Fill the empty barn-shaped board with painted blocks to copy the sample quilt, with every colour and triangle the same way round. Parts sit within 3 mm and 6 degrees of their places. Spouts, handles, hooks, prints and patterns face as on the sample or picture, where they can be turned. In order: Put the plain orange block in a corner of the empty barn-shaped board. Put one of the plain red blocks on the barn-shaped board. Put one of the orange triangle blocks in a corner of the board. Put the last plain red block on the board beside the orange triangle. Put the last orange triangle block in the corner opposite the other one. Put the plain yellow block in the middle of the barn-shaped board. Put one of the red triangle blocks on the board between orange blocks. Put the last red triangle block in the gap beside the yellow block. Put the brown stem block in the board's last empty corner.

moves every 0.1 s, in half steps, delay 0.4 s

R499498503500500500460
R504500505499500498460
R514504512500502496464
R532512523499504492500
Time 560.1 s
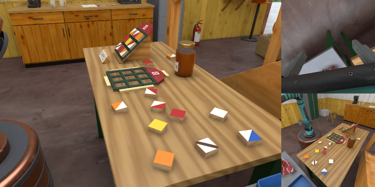C529 R422543298500600500507500600110

R555524537498506486500
R577534554498506481500
R597542565496508476500
R609548573497510473500
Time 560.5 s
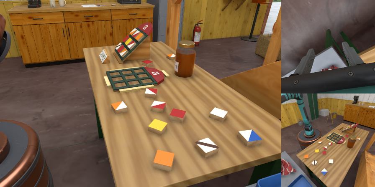C529 R423544299501600500507500600066

R615550577496510471500
R618552578496510469500
R620552577496510469500
R618552578496512469500
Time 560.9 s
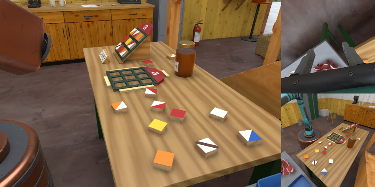C529 R435549307511599499511500599066

R620550577496512469500
R618552578494512470500
R620552577494510470500
R617554576494510470500
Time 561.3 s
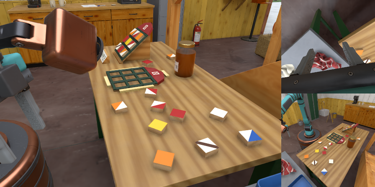C529 R453558318525597495517500599066

R617552576494510470500
R616554574492510471500
R618556572492510471500
R611560566493508473500
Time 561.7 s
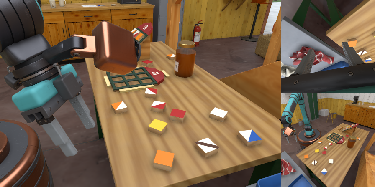C529 R472566330539592491523500597066

R600558557494508476500
R578552541495506483500
R554542525497504488500
R531530513
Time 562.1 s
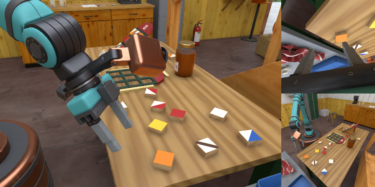C529 R490575341551584484528500596066

hold
R505506502499500498500
hold
R499498503
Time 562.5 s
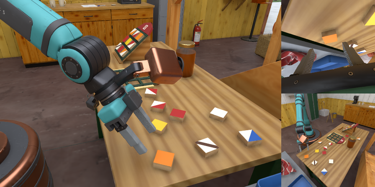C529 R502584347558579481532500595066

hold
hold
R506506499
R520522496
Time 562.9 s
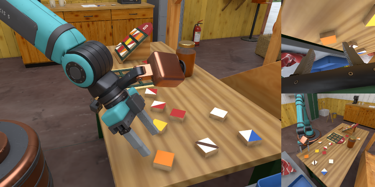C529 R504585347559578480532500595066

R534538492
R544550490
R542548491
R534540492
R520526496
R510514498499498498500
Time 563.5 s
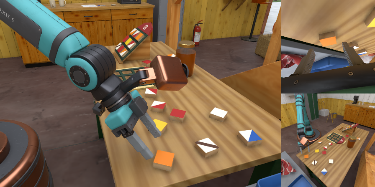C529 R506588347559578480532500595066

hold
hold
hold
R498498501500500500460
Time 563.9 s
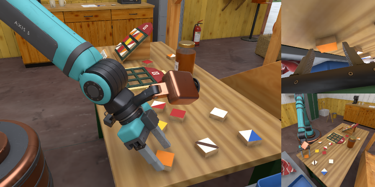C529 R512595345559579480532500595066

R498498501500500500460
R498496501500500500460
R498496501500500500460
R498496501500500500490
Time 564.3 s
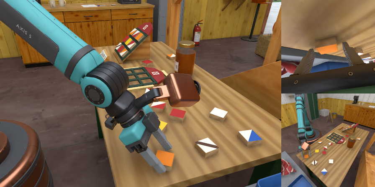C529 R512596345559578481531500595066

R498484501500500500490
R499466503500500500490
R499448509
R497440519500498500500
R497442549500492500500
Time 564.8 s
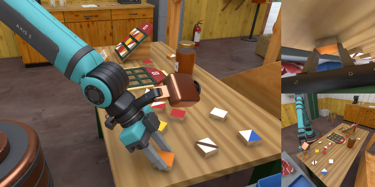C529 R512596345559578481531500595043

R495446589499486498500
R492458625499480498500
R489468648500478500500
R489478657500476500500
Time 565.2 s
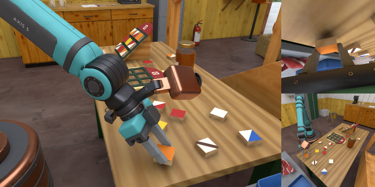C529 R512591346559578481531500595043

R488486661500474500500
R488488661502474499500
R488492661502472499500
R488494661503474501500
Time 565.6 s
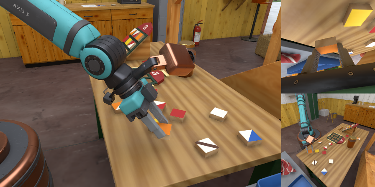C529 R512584361561578486522500597043

R488496661501474502500
R487498662501474502500
R487500662500474500500
R487500662502472499500
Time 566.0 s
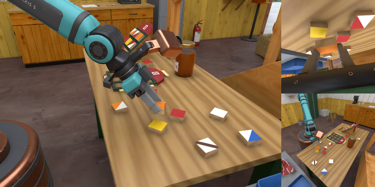C529 R510582386562578494509501600043

R488500661502474499500
R488502661502474499500
R488504660502474499500
R487510653502474499500
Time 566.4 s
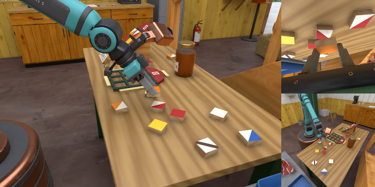C529 R508582411562578502495501600043

R488516640502476499500
R489522611503482501500
R493524575500488500500
R496520541500492500500
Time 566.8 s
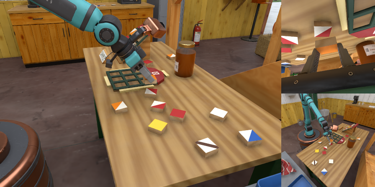C529 R507583436561578511482501598043

R497514519
hold
hold
hold
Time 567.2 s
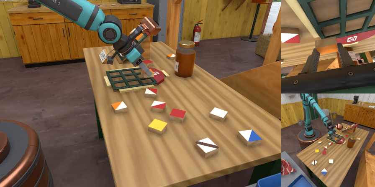C529 R505586454560578517471501596043

hold
hold
hold
R497494499
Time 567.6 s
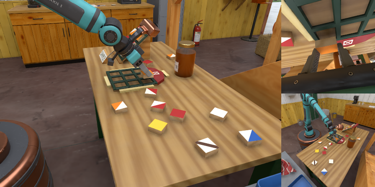C529 R505588457560578519469501595043

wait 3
R499498498
R498508501
R498520501
R498530501
R498530501
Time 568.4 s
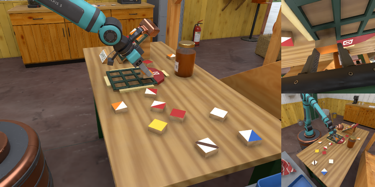C529 R505587457560578518470501595043

R498524501502502499500
R498516501
hold
R499504498500500500510
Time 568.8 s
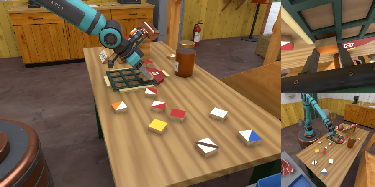C529 R505591457559578518470501595043

R499500498500500500506
hold
hold
R497494499
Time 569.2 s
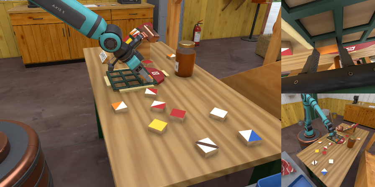C529 R505594457560578518470500595044

R492474497
R487452495
R491438484500502500500
R503436471500508500518
R527444436500520500500
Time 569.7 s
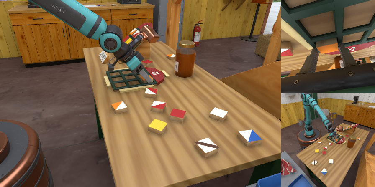C529 R505594457560578518470500595049

R547454402500532500500
R559466373500542500500
R562474354500548500500
R556484346500552500500
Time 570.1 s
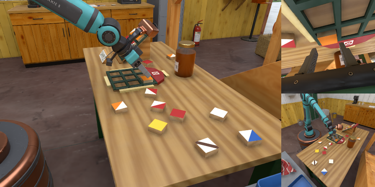C529 R504587455560578518471500596063

R549488340498554501500
R539494338498554501500
R530498337498554501500
R519510346498550501500
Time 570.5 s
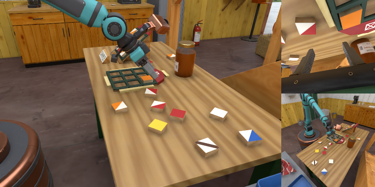C529 R512581439562578507490500599067

R512518365500544500500
R506526402500530500500
R506528439497518499500
R505520470
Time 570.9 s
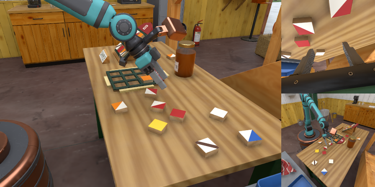C529 R519580415560579489518499598067

R502512488497504499500
R498504496
hold
hold
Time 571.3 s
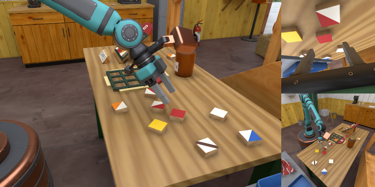C529 R521584397557579478536499593067

hold
R509512496
R518528492
R529544487
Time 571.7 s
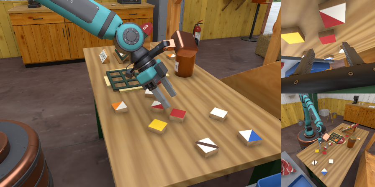C529 R521585395557579477538500592067

R533552486
R529544487
R524534490
R515520494
hold
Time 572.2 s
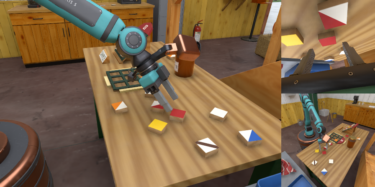C529 R524589394557579477538500592067

hold
hold
hold
R500498500500500500460
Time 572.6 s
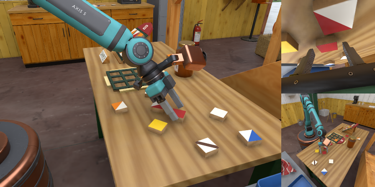C529 R528595393557579477538500592067

R500498500500500500460
R500498500500500500460
R497498499500500500460
R497498499500500500490
R497498499500500500490
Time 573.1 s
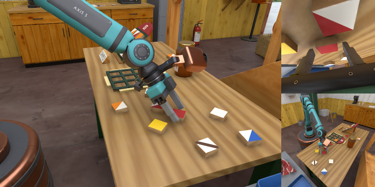C529 R529596393557579477538500593064

R498488501500500500490
R498468501
R495450504
R491440510500498500500
R476442530500492500500
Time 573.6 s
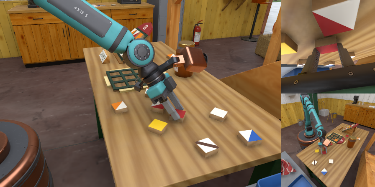C529 R529596392557579477538500593043

R455448558500484500500
R432456586500476500500
R418468603502470499500
R412478609502468499500
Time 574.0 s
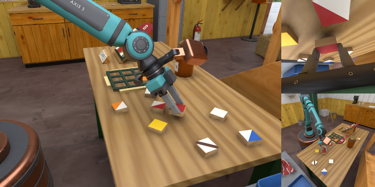C529 R528590393557579477538500593043

R411486612502468499500
R409490613500468500500
R408494615501468502500
R407496614501466502500
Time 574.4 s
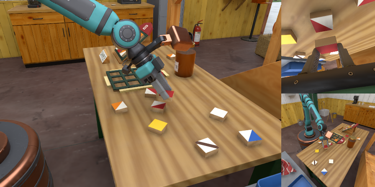C529 R518583406559579484526500597043

R408498615503466501500
R407498614503466501500
R405500614503468501500
R406502616500468500500
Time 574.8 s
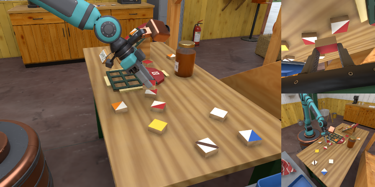C529 R505582423561579494509501600043

R406506616500468500500
R410512610500468500500
R419518600503470501500
R434522580503476501500
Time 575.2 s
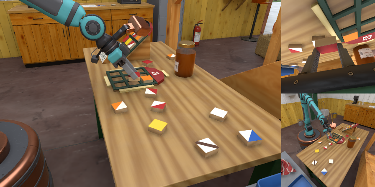C529 R490582441561579505492500600043

R456526554503484501500
R472522531
hold
R493504505500498500500
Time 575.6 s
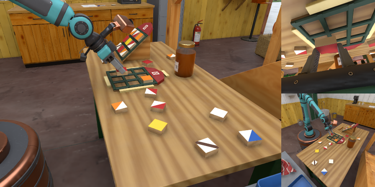C529 R477584457560579515475501597043

hold
hold
hold
R499510498
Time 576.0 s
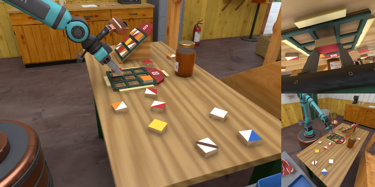C529 R473588463559579518471500596043

R499520498
R499530498
R499532498
R497526499
R497518499
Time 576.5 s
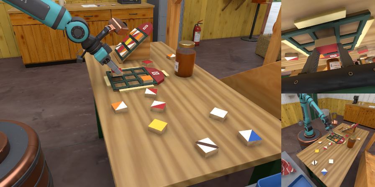C529 R473588463559579518470500595043

R498510501
R500504500500500500510
R500500500500500500506
hold
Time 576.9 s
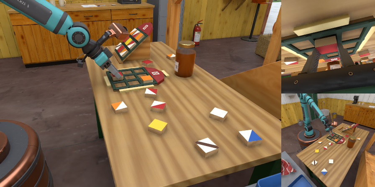C529 R473593463559579518470500595043

hold
R497492499
R492474497
R486452493
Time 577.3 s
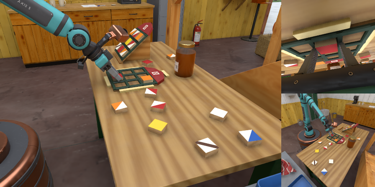C529 R473594463558579518470500595049

R484440487500504500500
R485440480500512500518
R491448465500526500500
R497460447500540500500
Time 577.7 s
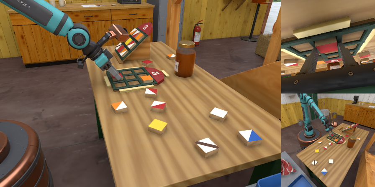C529 R472593463558579518470500595049

R502468429500556500500
R508474416500568500500
R511480408500574500500
R511484404499578498500
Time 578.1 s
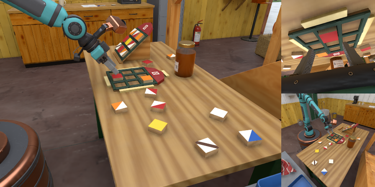C529 R471584459559579514477500597067

R510488402497578499500
R509490403497580499500
R509492403497580499500
R509494403498580501500
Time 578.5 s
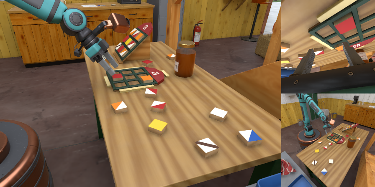C529 R472581447560580494512499599067

R507500404498580501500
R507504404498578501500
R506512408498574501500
R506520417498564501500
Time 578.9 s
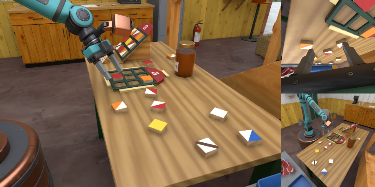C529 R473580432552580469551499586067

R505528435498546501500
R505528456498528501500
R502520475498514501500
hold
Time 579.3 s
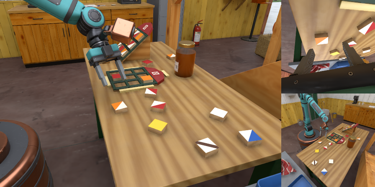C529 R475581417536580451581499558067

hold
R497500499
hold
hold
